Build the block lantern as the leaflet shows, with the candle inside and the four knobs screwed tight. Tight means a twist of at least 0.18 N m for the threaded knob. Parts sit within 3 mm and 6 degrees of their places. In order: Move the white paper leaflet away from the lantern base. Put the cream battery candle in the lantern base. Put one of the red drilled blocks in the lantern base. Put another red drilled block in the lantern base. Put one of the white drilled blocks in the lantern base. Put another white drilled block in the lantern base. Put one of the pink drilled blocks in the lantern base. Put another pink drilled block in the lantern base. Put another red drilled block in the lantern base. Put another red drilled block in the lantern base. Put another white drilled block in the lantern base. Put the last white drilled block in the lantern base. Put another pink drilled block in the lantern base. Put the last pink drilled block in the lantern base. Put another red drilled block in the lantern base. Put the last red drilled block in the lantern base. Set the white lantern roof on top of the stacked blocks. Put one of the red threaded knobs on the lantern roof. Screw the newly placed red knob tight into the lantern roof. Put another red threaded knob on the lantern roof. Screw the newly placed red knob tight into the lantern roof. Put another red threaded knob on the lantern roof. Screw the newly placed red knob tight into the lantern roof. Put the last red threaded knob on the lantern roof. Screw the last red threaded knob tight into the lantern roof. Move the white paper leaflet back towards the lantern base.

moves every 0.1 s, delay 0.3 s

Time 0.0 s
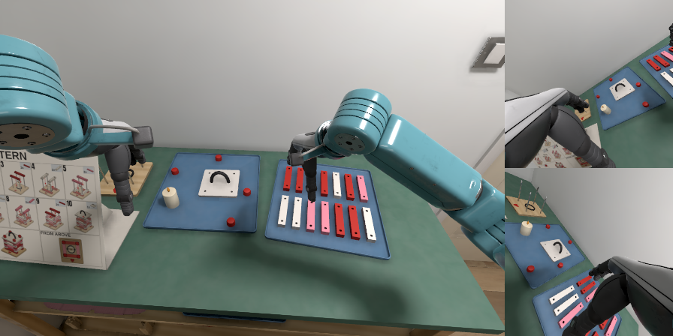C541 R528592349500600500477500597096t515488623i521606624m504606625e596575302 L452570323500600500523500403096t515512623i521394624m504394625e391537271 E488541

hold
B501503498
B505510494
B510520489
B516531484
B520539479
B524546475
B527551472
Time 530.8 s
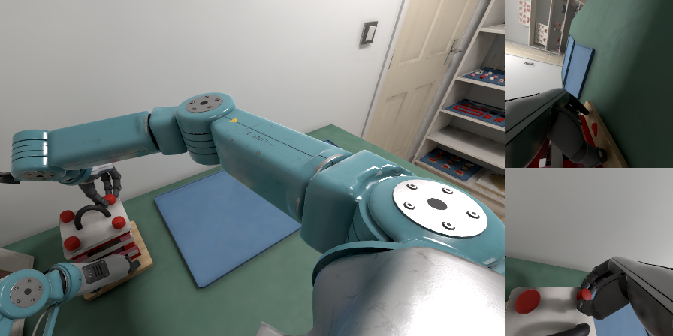C537 R412604357500600500501500600019t514530624i524564625m506565625e484546339 L423634325470586542420501441047t510496623i513410625m506457573e423575224 E441537

R500501500499444499500t500498500i500503500m500503500
R501501501499447499500i500501500e526497511
R500501502499454500500
R500500502499459501500
R499501502499461500500t500499500
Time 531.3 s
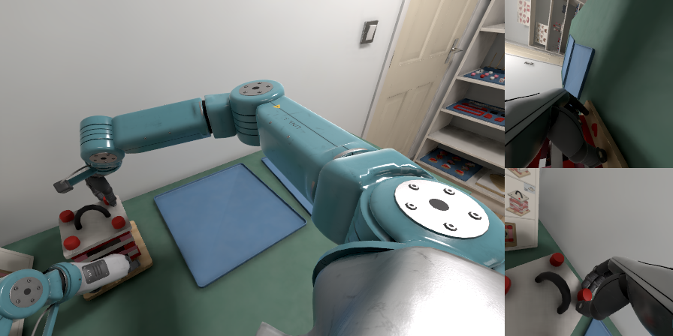C537 R413603357501600500423500564024t514528624i524567625m507567625e503544351 L423634325470586542420501441047t510496623i513411625m506457573e422575224 E441537

R499501502500461500500i500501500
R499501502500461500500t501501500i499500500
R499501502500463500500t501504500i499496500m500495500
R499501501500467500500e473513487
R499501500500470500500t500501500i500501500m499500500
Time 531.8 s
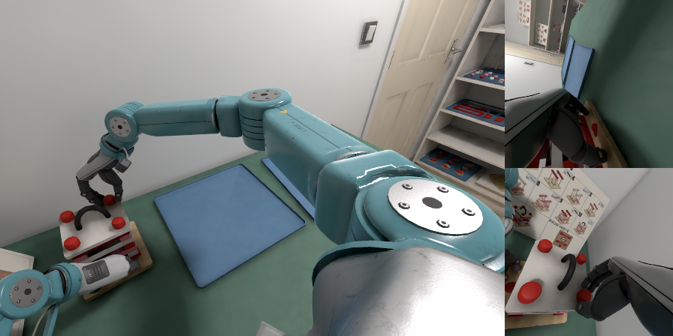C537 R413604357500600500401501485027t514526624i524568625m507569625e507548352 L422634325470586542419501441047t510496623i513411625m506457573e423575224 E441537

R499502501500471500500t500505498i500500499m500500499
R499501501500486500500t501510497i500498499m500498498
R499501500500508499500t501513496i499495499m500496498
R500500500501524499500
R499500500501529500500t501510498
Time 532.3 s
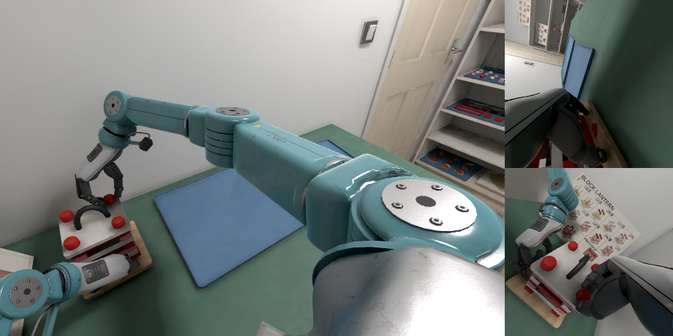C537 R413603358499600499424499435022t515529624i524566625m506566625e492552343 L423634325470586542419501441047t511496623i513411625m506457573e422575224 E441537

R499500500500532501500t501507499i500498500m500498500
R499500500500536500500t502509498i500497499m500497499e525489512
R499500500500539500500t502511497i500496499m500496499
R499501500499541501500
R499501500499541501500t503512497i499496499m500494499e504503501
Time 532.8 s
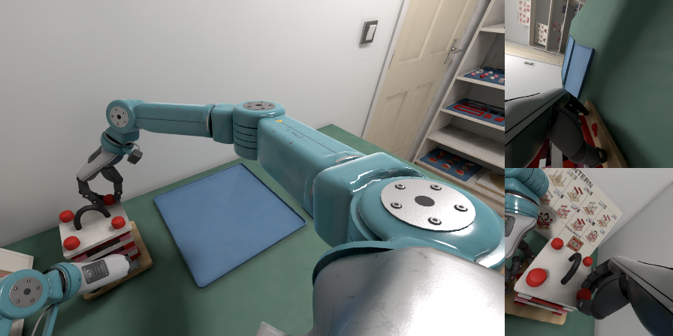C537 R413603358500600501403501476019t514531624i523564625m506565624e503552350 L422634325470586542420501441047t510496623i513411625m506457573e422575224 E441537

R499500500499542500500t504512497i499496499e495517496
R499500501500548500500m499493498
R499500502500555500500
R498500502500558500500t505509497i499497499
R499500502501554500500t506508498m500494498
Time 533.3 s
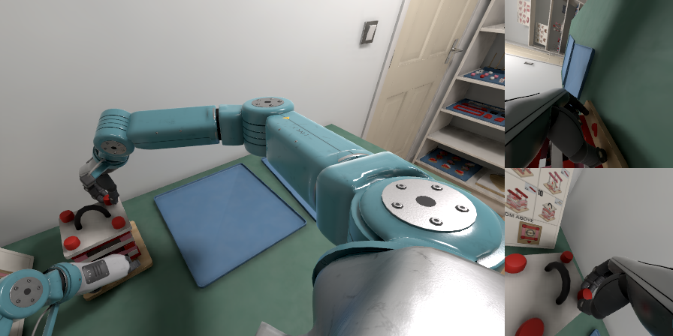C537 R413604357501600500409501540018t514532624i524563625m507566625e508551352 L423634325470586542419501441047t511496623i513411625m506457573e423575224 E441537

R498500500501535500500m500496498
hold
hold
Rt505510497m500495498
Rt505511497i499496499
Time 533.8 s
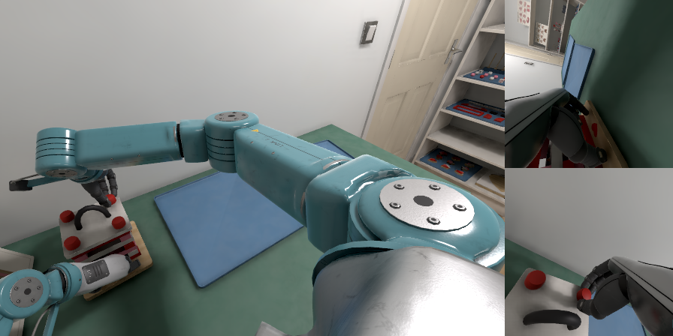C537 R413604357500600500475500597018t514531624i524564625m506565625e492554343 L423634325470586542419501441047t510496623i513410625m506457573e423575224 E441537

Rt505512497
Rt503509498m500496499
Rt501503500i500499500m500499500
Rt500499500i500501500m500501500
Rt500499500m500501500
Rt500498500i500502500m500502500
Ri500502500m500502500
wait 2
Ri500499500m500499500
Rt501498500i499500500m500499500
R500501501500496500500t501497500i500501500m501500500
R500502501500477500500m500501500
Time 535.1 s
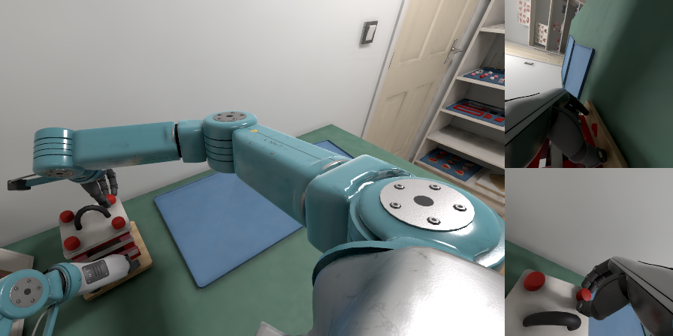C537 R412603357500600500476500597024t514528624i524567625m506568625e492554343 L422634325470586542419501441047t510496623i513411625m506457573e423575224 E441537

R500503501500456500500i500501500
R500502501499445500500e538497520
R500501502499444500500
R500500502500448500500e523494510
R500500502500453501500
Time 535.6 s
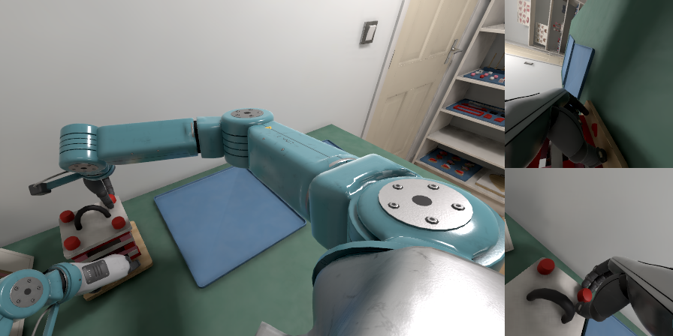C537 R413604357500600500438500578027t515526624i524568625m506568625e499555347 L422634325470586542419501441047t510496623i513411625m506457573e423575224 E441537

R500499502499456501500
R499500502499457500500
R499501502500457500500t501502500
R499501501500461501500t501506500i500495500m500496500
R499501501500467501500i500491500
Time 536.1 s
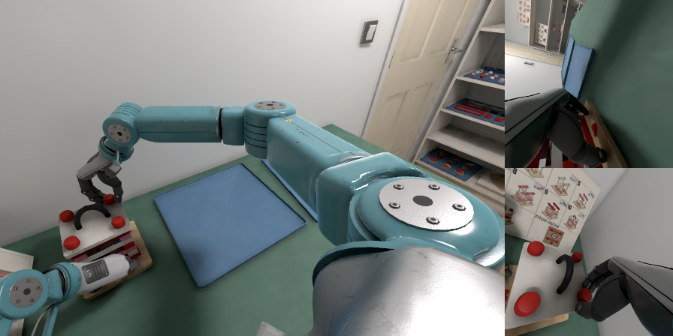C537 R413603357501600500400501508027t515526624i524568625m506568625e508553352 L423634325470586542419501441047t510496623i513411625m506457573e422575224 E441537

R499501501500470500500t500505500i500496500m500496500
R498501501500471500500t500499500i500501500m500495500
R499501500500480500500
Rt499504499i500498500m501500500
R500501501501501499500t500518495i499492498m500497498
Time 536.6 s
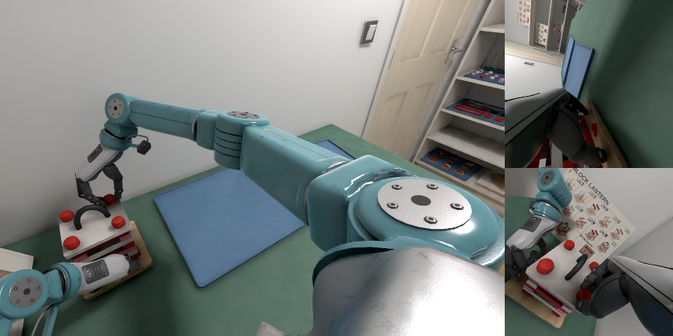C537 R413604358500600499420499440020t516529625i524563625m506565625e495555345 L423634325470586542419501441047t510496623i513411625m506457573e422575224 E441537

R500501501501505499500t501524492i498489497m500494496
R499501501501513500500t500516495i499494498m499495497
R499500502500523500500t500518495i499493498m500493498e532502519
R499500501500530500500t501520493i499491497m499492497
R499500501500532501500t503523492i498490497m500489496
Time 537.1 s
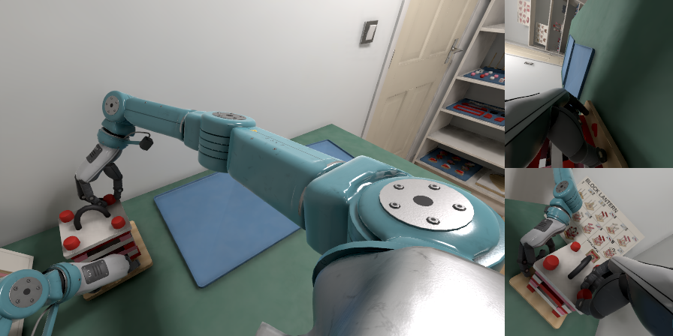C537 R413604357500600500425500434017t516530624i524562625m506563625e489554342 L423634324470586542419501441047t510496623i513411625m506457573e422575224 E441537

R499500501500532501500t506526490i498489496m499487494
R498500502500532501500t509528488i497489496m499485493
R498500502500523501500t510529488m499484493
R499499502500511501500t512528488
hold
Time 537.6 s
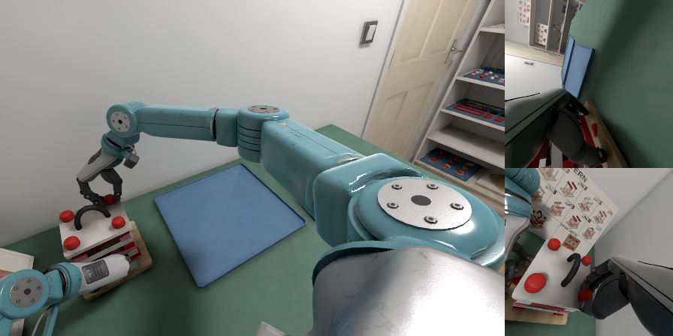C537 R413604357500600500401500483015t510532624i524559624m507565625e505554350 L422634325470586542419501441047t510496623i513411625m506457573e423575224 E441537

hold
R499499503500513499500t514528489
R499499503500523499500
R499499503500519500500t515528489
R499499503
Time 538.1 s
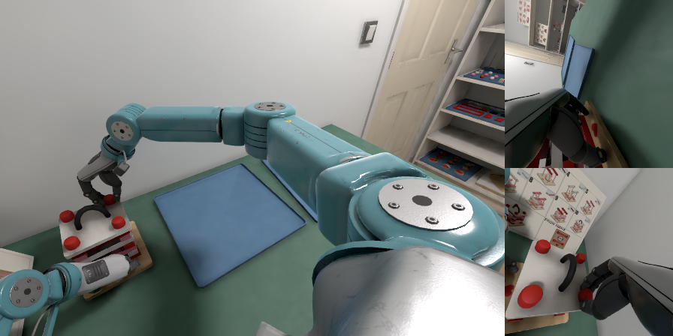C537 R413604357499600500400499500014t509533623i524559624m507565625e508553352 L422634325470586542419501441047t510496623i513411625m506457573e423575224 E441537

Rt516528488i497489496m498484493
hold
R499499503500503500500t517529488
R499500503500513500500e498495500
R500500503500523500500
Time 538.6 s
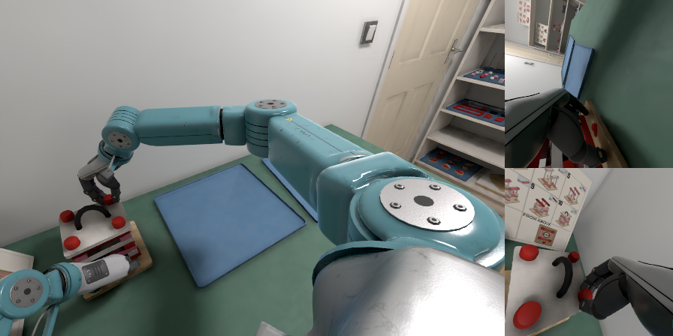C537 R413604357500600500402500520015t510532624i525560625m506564625e509552352 L422634325470586542419501441047t510496623i513410625m506457573e423575224 E441537

R499499503500519500500
hold
Rt504524489i497489495
Rt491514494i498491497m501488495
Rt493508497i499491497m501491496
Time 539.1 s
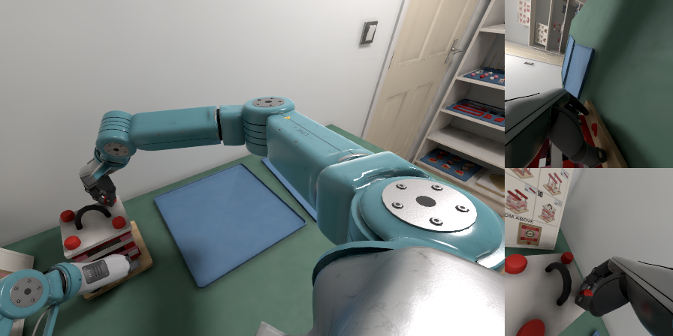C537 R413604357499600499409499541007t526539622i524558624m505563625e508551352 L423634325471586542419501441047t510495623i513410625m506457573e423575224 E441537

Rt492500500i500496499m501496498
Rt492484505i501507501m501505501
Rt490473506i501512501m500512501
Rt489471506i501513501m500512501
R503502501t488469505i500509501m500509501
Rt488478502m500503501
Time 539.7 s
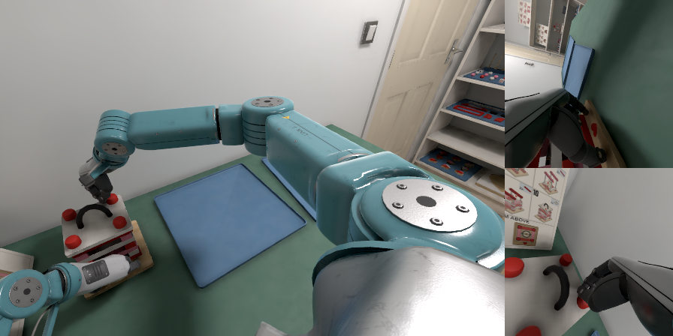C537 R412604358499600500409499542000t526547619i523559624m506561624e508551352 L423634325471586542419502441047t510495623i513410625m506457573e423575224 E441537

Rt495494500i500502500 Lt505499501i502503500
Rt501504500 Lm500500499
Rt503507500
Rt502506500 Lt506499501
Rt501503500 L499509497
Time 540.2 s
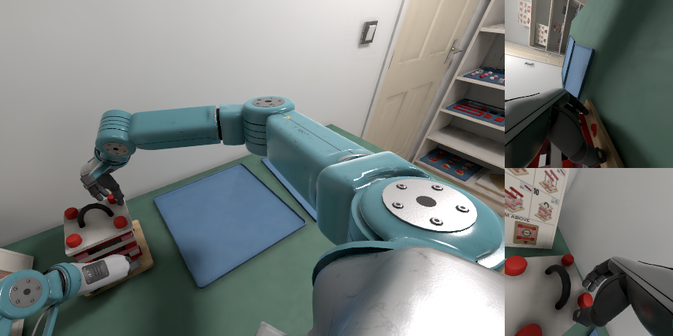C537 R413604358499600500409499542041t512515624i524571625m506572626e508551352 L423634325471586542419502441047t509495624i513409625m506457573e423575224 E441537

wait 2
Li503502501m500500501
hold
R499502500500500499500
Lt506498501i503504501
Lt506495501i503507501m500500498
Lt506494501i503508501m500500497
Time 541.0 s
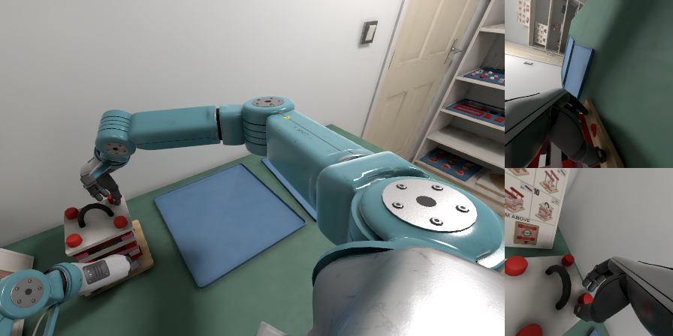C537 R413604358499600500409499542034t515522624i524571625m506571626e508551352 L423634325470586542419501441047t509495624i512409625m506457573e423575224 E441537

R500501501 Lt506492501i503510501m500500497
R500501501500497500500t500503500i500498500m500497500 Lt506489500i503513500m500500497
R503501503500483500500t501504499m500497499e506497503 Lm500500497
R505501505500469500500t501514497i499494499m500493498 Lt506489500m500500497
R505500505500462500500t500501500i500499500m500499500 Lt506496501i503506501m500500497
R502501503500460500500t500508498i499496499m500496499 Lt506499501i503503501m500500497
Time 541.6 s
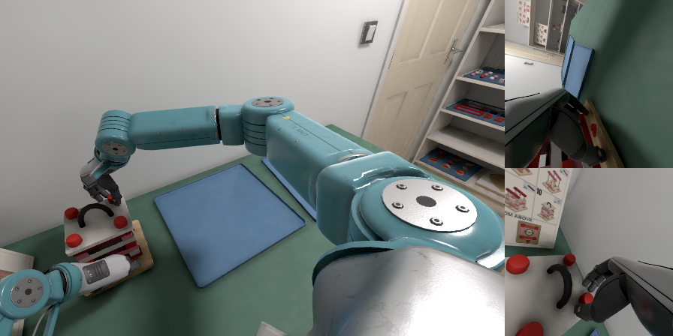C537 R413604357500600500407500538032t515523624i524570625m506570626e508551352 L423634325470586542419501441044t509493624i513412625m506457569e423575224 E441537

R499501502500459500500t499495501i500502501m500501501 Lt506500501i503501501m500499498
R499501502500461500500i500496501m500496501 Lt506501500m500499501
R499501501500465500500i501492501 Lt505502500i502500500m500500503
R499501500500468500500i500495500m500495500 Lt505503500i502499500m500500504
R499501501500472500500t500501500i500498499m500499499 Lm500501504
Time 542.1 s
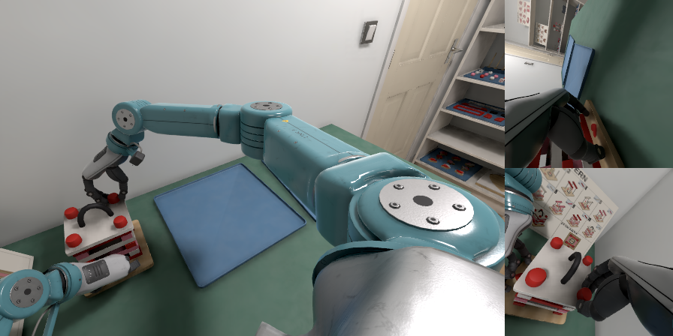C537 R415604359500600500405500470024t515528624i523567625m506566625e507553351 L423634325471586542419501441041t510491624i513414625m506456565e422575224 E441537

R500501501500483500500t501512498i499495498m500495498 Lm500500503
Rt502523493i498489496m500490495 Lt505504501i502499501m500500503
R500500501501502499500t503528490i498486495m499486494 Lt506504501
R499500501501507499500 Lm500500502
R499500502500517500500t503526490i498486495m499485493e526502515
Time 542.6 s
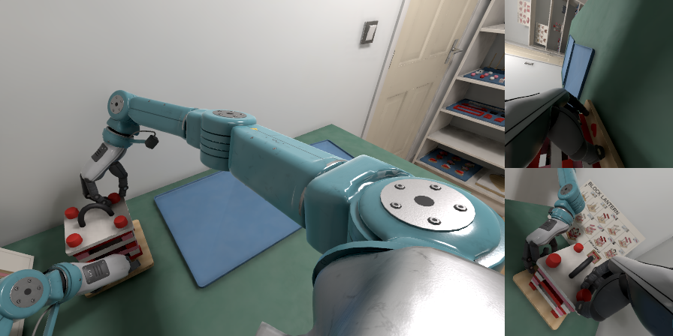C537 R415604359499600499428499431019t515529624i524562625m506563625e490553342 L423634325471586542419501441041t509491624i513413625m506456570e423575224 E441537

R500500502500527500500
R500500501500533500500m500486494
R500500501500532501500 Li502498500
R500500501499520501500e518494508
R499500502499508501500t511525491m499484493 Lm500500501
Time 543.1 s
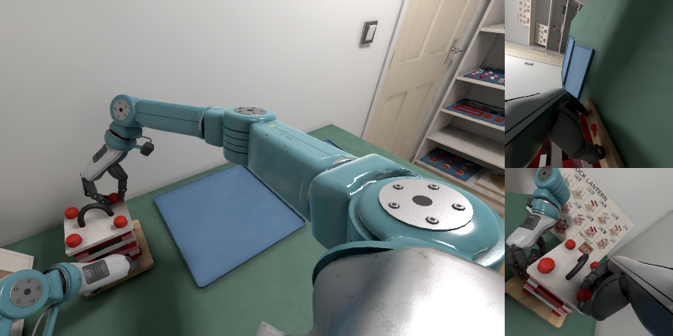C537 R415604359501600500411501454015t512531623i525560625m506562625e499554347 L423634325471586542419501441041t509491624i513414625m506456573e422575224 E441537

R499500503t513525490
hold
R499500503501503499500t515526490
R499500504501513499500
R500500504500521500500
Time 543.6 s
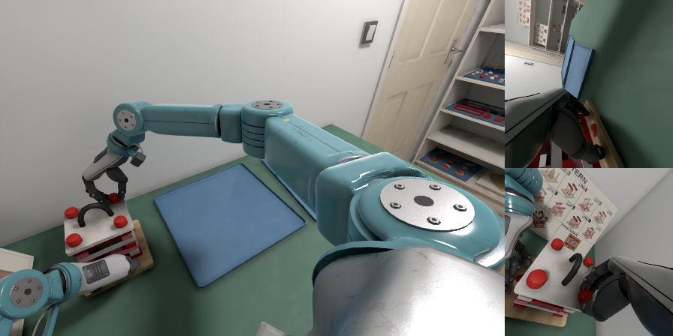C537 R415604358499600499403499476014t508531623i525558624m505562625e507552351 L423634325471586542419501441041t509491624i513413625m506456573e423575224 E441537

R500500504500517500500t516526490
hold
Rt517526490m500483492
hold
Rt512520493i497492497m500487494
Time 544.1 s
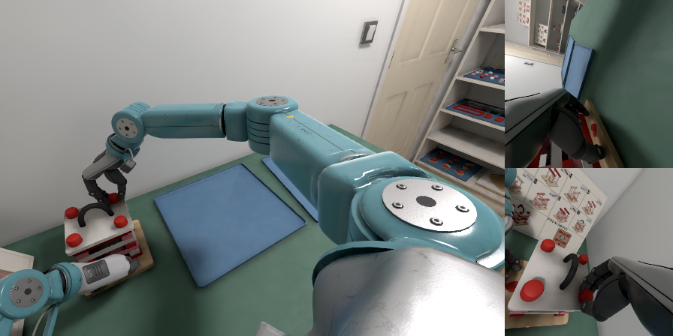C537 R415604358500600500400500496014t508532623i525558624m505563625e510551352 L423634325470586542419501441041t509491624i513413625m506456573e423575224 E441537

Rt505507498i499497499m499495498
R499500504501500500500t500499500i500501500m499500500
R499500504501499500500i500501500m499501500
R499500504500499500500t500498500i500502500m500501500
R500501503500499500500t500498500i499501500m500502500
R500501502500498500500t501495500i500506500m500505500 L499508497t506504500
R500501502500498499500t504493501i500510500m501506500 L499501497t505506500i502497500
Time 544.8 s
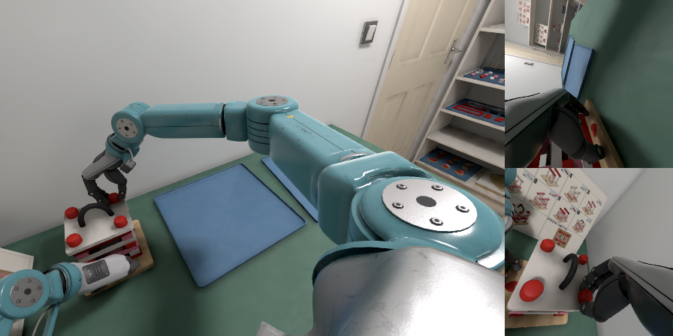C537 R415604359500600500400500495018t508529623i526560625m505564626e510551352 L423634325470586542419501441041t509491624i513413625m506456573e423575224 E441537

R500500501500498499500t505495501i499511500 L500492497t505508500i502495500
R499490500t505497501i498506500 L504480492t504508500i502494500m500500501
R501479500i498501500 L509471485t502505500
R506472501500501500500t502500500 L512465477499495499500
R513471502500503500500t501498500i500501500m500503499 L512462474498490497500
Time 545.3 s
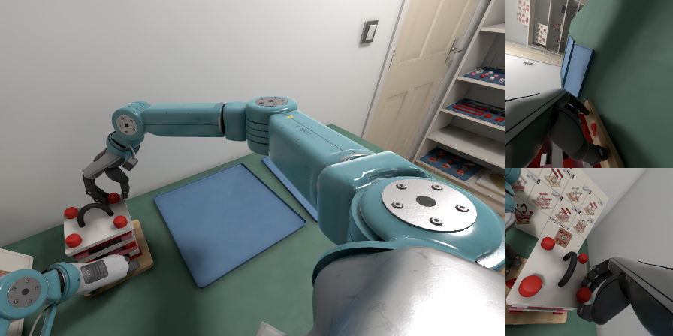C537 R415604359500600500400500492032t511523624i526570625m506570626e509551352 L423633323471586541419500441047t513496624i514410625m506456573e422574223 E441537

R527479504500507500500t501492500i500507500m500508499 L505457478497481495500
R540489507500511500500e543490509 L496454484496473493500
R547495508500512500500 L491452488496469491500
R548497508499512500500i500502500 L490453489496468491500
R547498508499513500500 L489455490496467491500
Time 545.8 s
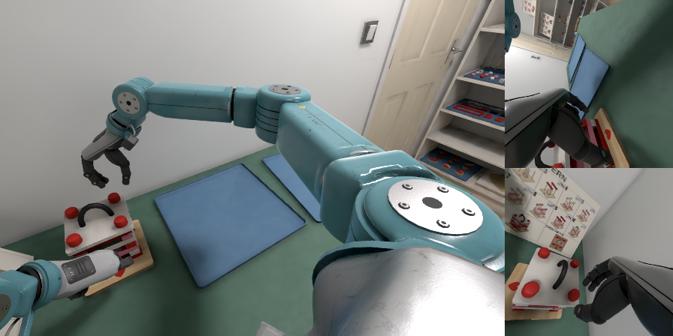C537 R419592360500600500400500495036t514522624i524572625m506572625e516546354 L427616314469588536426501433054t515500624i515406625m506456574e409563212 E441537

R547498508499513499500 L489457490496467491500
R547498508500512499500 L489465489497468491500
R544497508500511499500 L489473489499468492500
R535498506500509500500 L488480488501468491500e499488501
R524499504499507500500 L488484488502468491500e499490500
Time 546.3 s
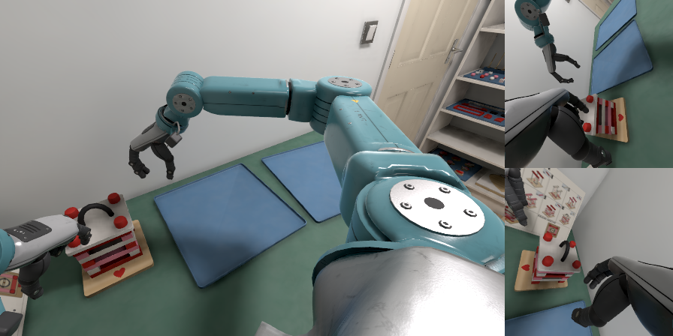C537 R446590365499600500402499520050t515514624i524579625m506579625e542544356 L422590306470595509481503402054t515500624i515406625m506456574e406552211 E441537

R512500502 L487488488503468492500e499494500
R504500501500501499500 L488490488503468492500e500496501
L488493487503468491500
L489494487503469492500
L490496489503473494500
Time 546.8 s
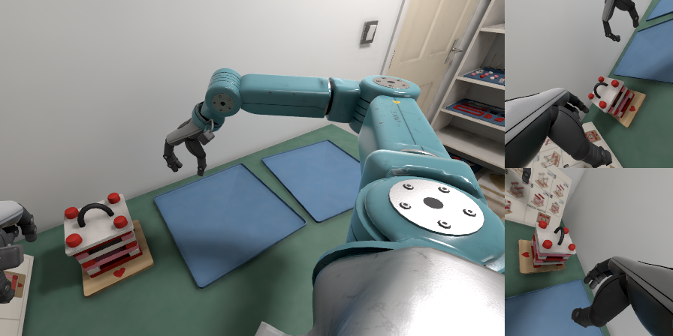C537 R462588368499600500406499534050t515514624i524579625m506579625e557543353 L417579299483599498533504406054t515500624i515406625m506456574e405546211 E441537

L492497492503479495500
L496499495501488497500
hold
L500499500
L500500501500500500500
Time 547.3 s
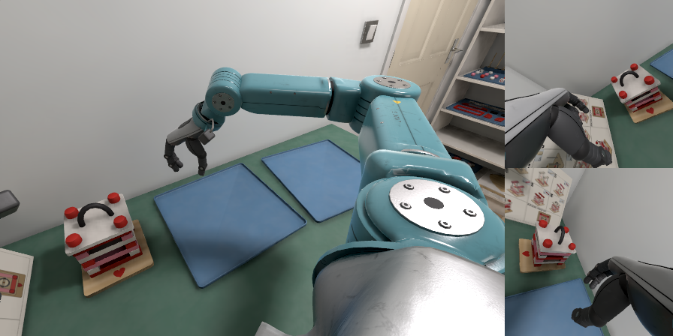C537 R462588368500600500406500534050t515514624i524579625m506579625e557543353 L412576293499600500579501439054t515500624i515406625m506456574e406546211 E441537

hold
hold
hold
R500499500
hold
